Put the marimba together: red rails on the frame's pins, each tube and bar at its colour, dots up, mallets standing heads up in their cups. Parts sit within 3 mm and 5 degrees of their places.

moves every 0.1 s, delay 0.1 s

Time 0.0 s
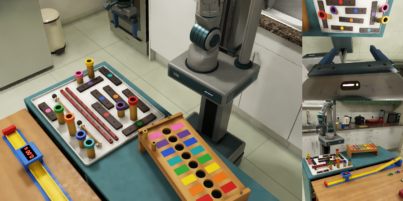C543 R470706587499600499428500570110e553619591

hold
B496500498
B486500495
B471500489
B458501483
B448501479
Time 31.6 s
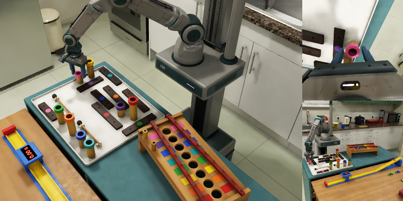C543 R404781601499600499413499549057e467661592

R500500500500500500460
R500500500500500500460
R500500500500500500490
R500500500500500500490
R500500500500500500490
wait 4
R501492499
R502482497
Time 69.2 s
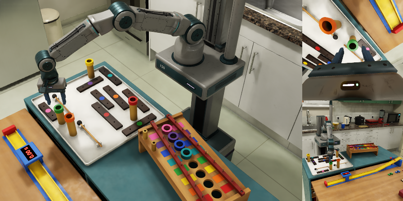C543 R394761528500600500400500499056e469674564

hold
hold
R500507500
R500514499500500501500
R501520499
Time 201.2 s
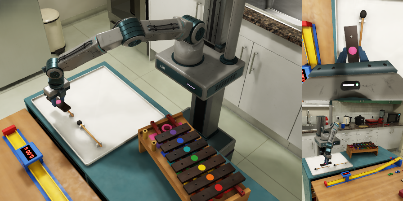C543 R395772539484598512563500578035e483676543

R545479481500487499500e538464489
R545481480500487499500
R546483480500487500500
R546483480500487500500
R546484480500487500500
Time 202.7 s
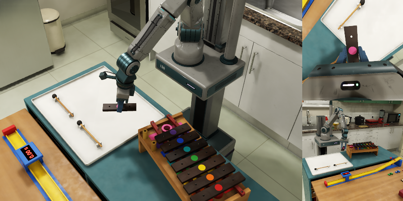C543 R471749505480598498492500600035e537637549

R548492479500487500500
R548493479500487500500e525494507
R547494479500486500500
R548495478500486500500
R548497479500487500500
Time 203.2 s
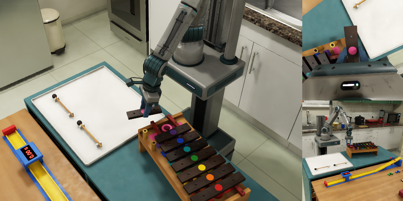C543 R497745494480598493467500594035e550633553

R545501480500487500500
R539505483500489500500
R526508488500493500500
R515509494500496499500
R506506498500498499500
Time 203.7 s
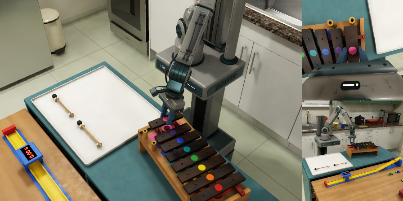C543 R515748486481598490452499588035e556634552

hold
hold
hold
R499501500
R499503500499500500500
R499505500
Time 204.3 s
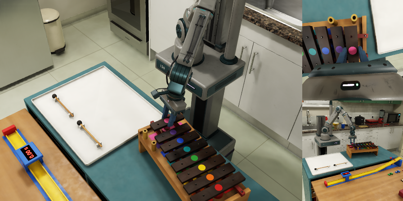C543 R515749486482598489451501587035e556635552

R500505500
R500505500
R500505501
R499506501
R500506501
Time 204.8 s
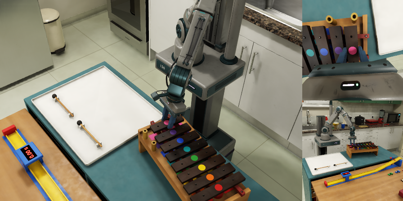C543 R515752486482598489451501587035e555636550

R500505500
R500505500
R500504500
hold
R500500500
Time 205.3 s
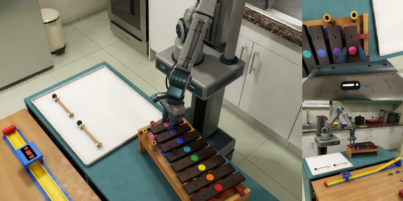C543 R515754486482598490451500587035e555637549

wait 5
R500500500500500500510
R500500500500500500504
R500498500
R500490500
R496483501500502499500
R488483504501506496500
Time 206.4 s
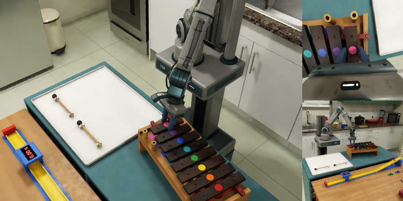C543 R515751486482598490452501588039e555635551

R480488507503510494500
R472494509504513491500
R469499510504515490483
R467503510504515489500
R468505510503515489500
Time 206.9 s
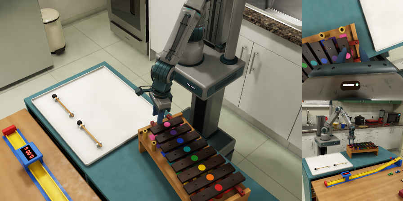C543 R502747490495600498472501596022e543637548

R468506510502516489500
R468507510502516489500
R468508508501516489500
R468510508500516489500
R467510508499515489500
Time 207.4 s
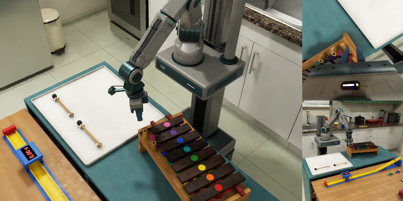C543 R484751495516599499501500600022e526643543

R467510508499515489500
R468511508498516489500
R468512507497516489500
R467512507497516489500
R467513507496516489500e465522500
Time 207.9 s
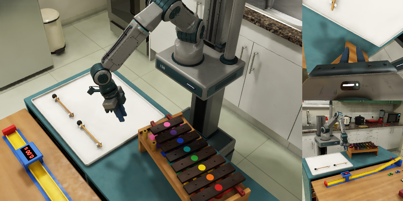C543 R467757499535593489530500595022e506653542

R467514506495516490500e466523503
R467515506495515491500
R467515506495515490500
R466516506494516490500
R465518506493516491500
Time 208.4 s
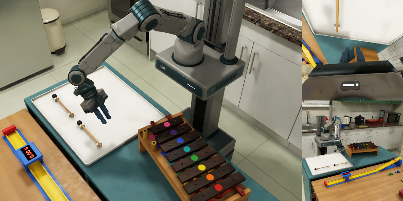C543 R448765502546583469556500583022e487667546

R466520505493516492500
R468523505493515493500
R472524504493513494500
R481521503495508496500
R491516501497504498500
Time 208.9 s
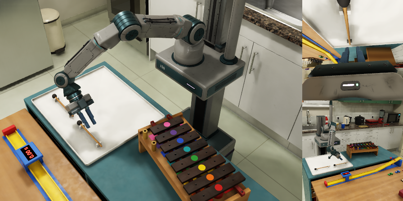C543 R431777505546571447576499565022e471682553

R497508500499502500500
hold
hold
hold
R500507500
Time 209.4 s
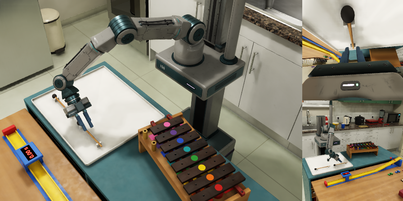C543 R430779505545571445577500563022e470684554

R500514500499500500500
R500518500
R500519501
R500515500
R500510500
